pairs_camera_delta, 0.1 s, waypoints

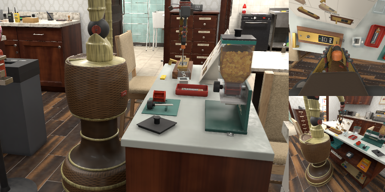R 228 -341 1708, 0 95 33, 2 33 -94, 31. Base. Camera 1241, 0 -94 -33

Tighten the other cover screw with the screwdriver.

position x=-2 y=+3 z=+2 rotation rx=+0.0 ry=+39.3 rz=+13.1 grip=-31 | base forward=+0 left=+0 turn_left=+0.0
